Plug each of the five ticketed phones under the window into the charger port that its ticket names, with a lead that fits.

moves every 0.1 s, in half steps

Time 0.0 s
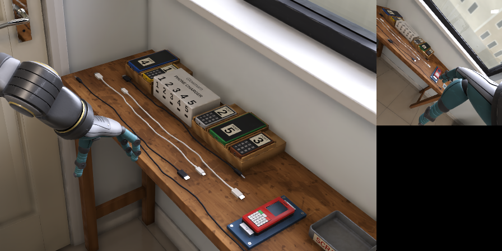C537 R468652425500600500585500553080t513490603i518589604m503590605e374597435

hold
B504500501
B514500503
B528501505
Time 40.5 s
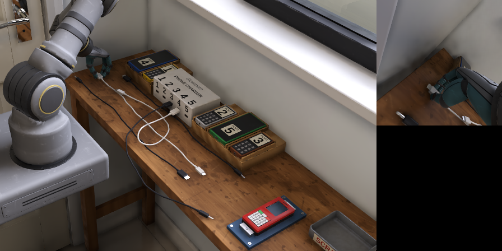C537 R440720606500600500581500558009t514529604i518551605m505552605e453624537

Rt502524489i499484493m498492496
Rt501519492i499487495m500494497
Rt501516494i498489496m500494498
Rt501515495i499490497
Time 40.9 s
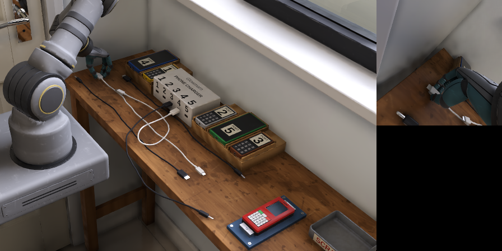C537 R439720606500600500581500558011t513528604i518551605m503552605e453624537

Rt502519492i499487495m500493497
Rt503523490i499484494m501492496
Rt503526488i499483493m501491496
R502490498t504530484i499479490m500489495
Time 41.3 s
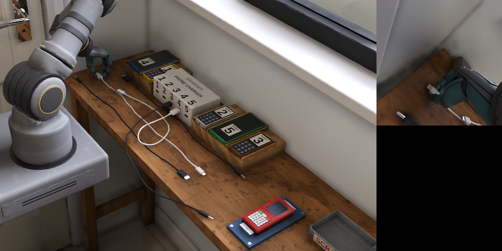C537 R439720606500600500581500558010t513529604i516551605m504551605e453624537

R505478494t504533482i500478489
R507454491502506500500m501488495
R512434485502512500500t504531484i497479490m501488495
R516418479500524500500t504529486i497482492m501489495
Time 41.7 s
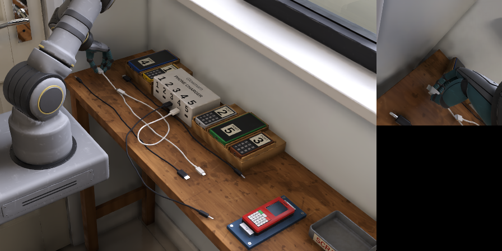C537 R440714605500600500583500556010t512529604i519550605m504552605e452620534

R521410472500534500500t504525488i497484493m500490495
R530414461500542498500t504522490i499486494m500491496
R539422448500546498500t503520492i500487495m500492497
R550440437500548498500m500493497e495462449
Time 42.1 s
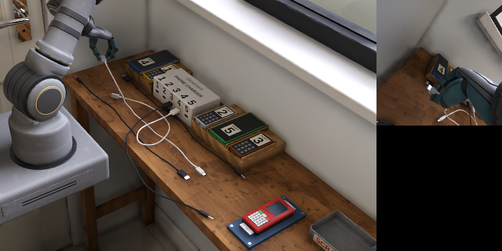C537 R445699598501600501594499535010t512528604i518551605m504552605e450612527

R557456427498548500500t503522491i499486495
R562472422498548500500
R564480418498548500500
R567486416498548498500t503523490i500485493m500492496
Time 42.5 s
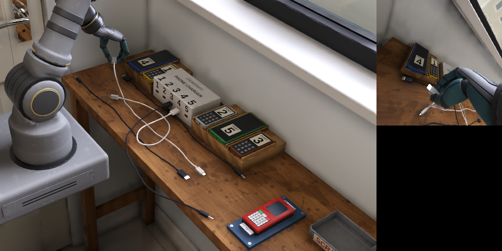C537 R455694586501600500600499508010t513528604i517551605m503552605e450606518

R567490416500550498500
R566496418500548498500
R566500418500548500500t503527488i498483493m501491496
R567504416498548500500t504530485i498481491m501489495
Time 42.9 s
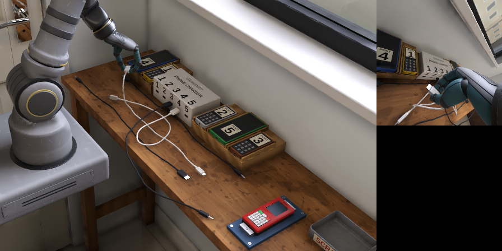C537 R464694574502600500599498484010t513528604i517551604m503552605e448603511

R567508416498548500500t504531484i499479491
R566514418498548498500i500479490
R566518418498548498500i498480491
R566522418498548500500t504529485i498481491
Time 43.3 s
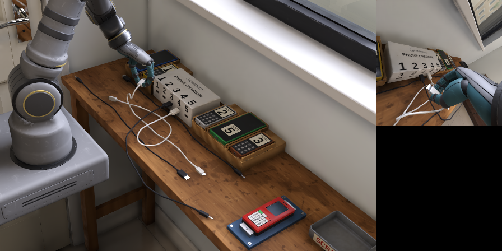C537 R476696559502600499589498455010t512529604i518551605m504552605e448601507

R564524420498548500500t504527487i499482492m500490496
R564528420500548500500t504526488i497484493
R562534424500548500500t504524490i495486494m499490496
R559548431498546498500t504522491i498487494m499491496
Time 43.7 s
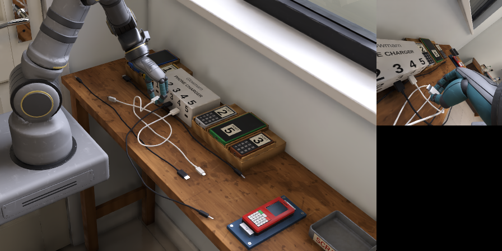C537 R485700548501600498576498435010t512528604i517551605m504552605e451602505

R554560445498544498500t503521492i500487495m500493497
R545566470498534500500t503519492
R537564492500522500500t502520492e562550520
R530548505t502521492
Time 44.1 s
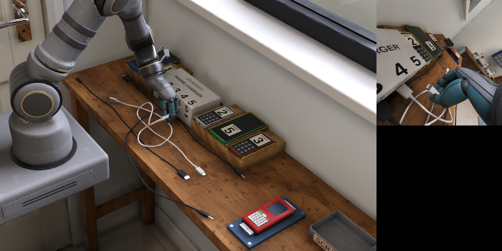C537 R494711542501600497561497421010t513528604i518551605m504551605e461609508

R523530510t502525489i499483493m500492496
R515514510t503526488
hold
hold
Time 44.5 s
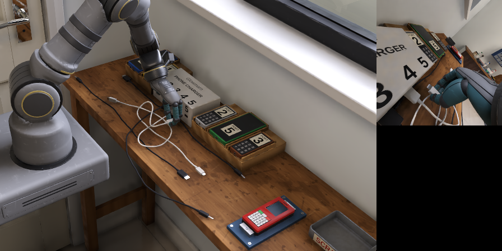C537 R496714543501600497560497420010t513528604i516551605m503551604e465612509

hold
Rt502527487i500482492m501492496
hold
R506498503t502526488
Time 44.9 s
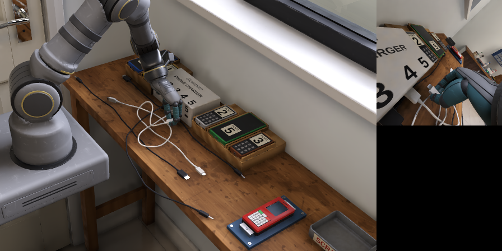C537 R496714543501600497560497420010t513529604i514551605m504551604e465613509

R511498507498498498500t502527487i502481492
R519500512498496496500t502528486i503480491m500491496
R523500514498494496500m500492497
R523500514498496496500
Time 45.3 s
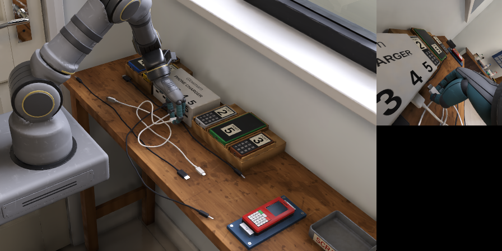C537 R499714545503600497562495421009t513529604i513551604m503550604e466614511

R519500512
R515500510498498498500t501527487
R511500507
R510500505t500525488i504481492m501493497
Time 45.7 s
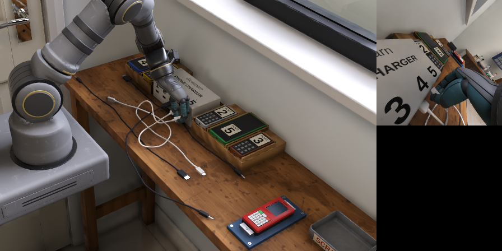C537 R501714546504600496562494422009t513529604i513551604m503550604e467615512

R508498505t500524489i504482492m501494497
R508498505500504500500t503534481i499476488m501489495
R506500505500510500500t508539476i492480490m501483492
R505500507498516498500t513540475i494480489m500480490
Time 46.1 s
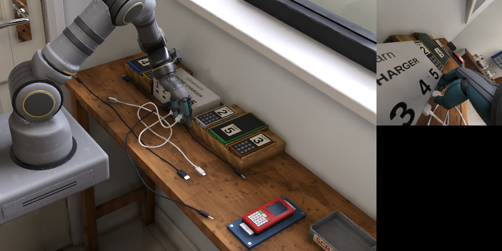C537 R502714547504600496561494421007t503530602i520547604m505554606e467616512

R507500507498520498500i496478488m499479489
R505500507498520498500t520536477m496478488
R508500505498520498500t524534478m496476487
R508500505498516498500t526532479i498485490m497474485
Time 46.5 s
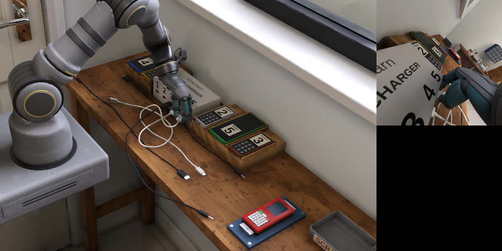C537 R503714548505600494551492414000t497537599i518542602m505556607e469619515

R508500505498512500500
R508500505t527532478i498484489
R508500505t528532478i498483489m500473483
R508500505
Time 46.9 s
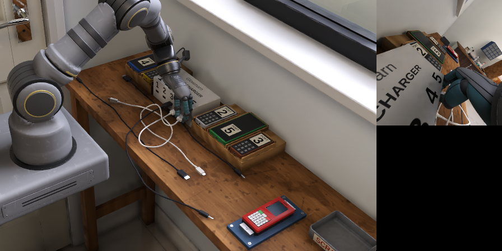C537 R504714549505600493547491412001t498536599i518544603m504557607e469620516

R510500505500500500500
Ri498479487m502473484
hold
Rt525535476i498477486
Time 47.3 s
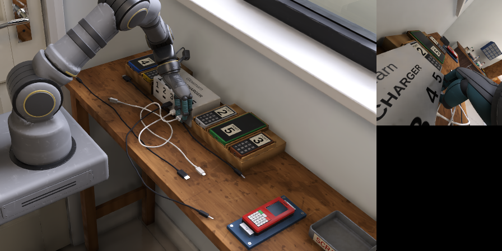C537 R504714549505600493547491412004t501535600i518546604m502557607e470621516

hold
hold
R508500503t515520492i499488494m501485494
R506500501500500500500t499500500i500500499m500499500
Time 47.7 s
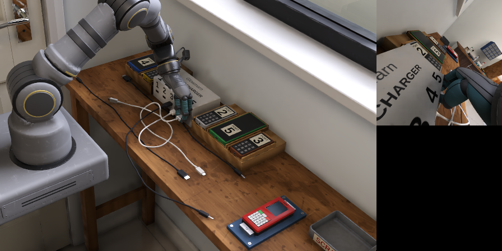C537 R504714549504600493547491412004t502534601i518545604m502557607e470621516

R502500500t500499500i500501500m500501500
R498498500t496498499i500506502m500501499
R498498498t498498499i500506501m500501499
R498498496t499497500i500505501m500502500
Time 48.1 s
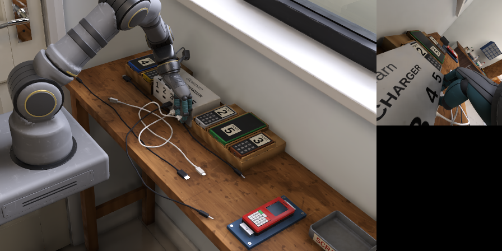C537 R504714549505600492547491412009t502532601i518548604m502560607e469620516

R495498493502496502500t504492502i500508501m501502499
R493498493504492502500t507492503i500508501m501500499
R489498489508486505500t508494503i500505501m501497499
R487496485509482507500t506497502m501496499
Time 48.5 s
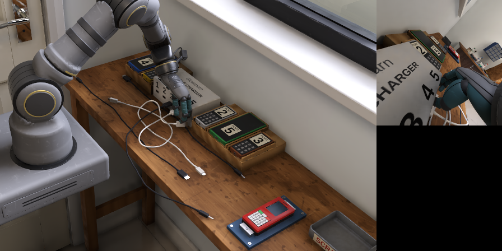C537 R502714548503600495551494414021t509524604i518556605m503559606e469618514

R484496482509482507500t504498501m501496499
R482496482507484507500t503499500
R487496487
hold
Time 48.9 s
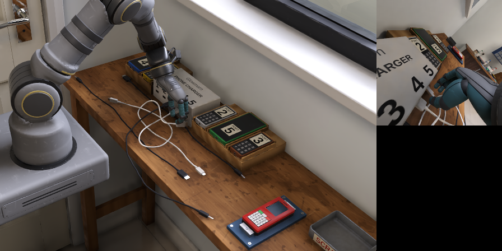C537 R500713545500600499558499418020t512523604i518556606m504556605e466614510

R498498496
hold
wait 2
R504502498502506500500t501502500i500497500m500499500
R508506499502514500500t502512497i500491497m500495498
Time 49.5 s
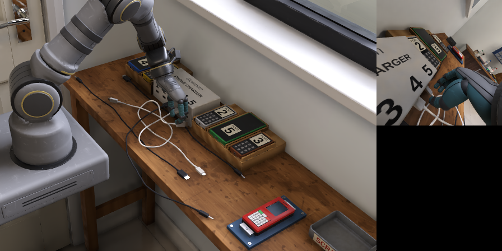C537 R499713545500600499558499418020t512523604i518555606m504556605e466614510

R512508497502524500500t501504499i500496499m500498499
R512510497500530500500t500498501i500502500m500500501
R508512497500526500500m500502501
R506514499500518500500
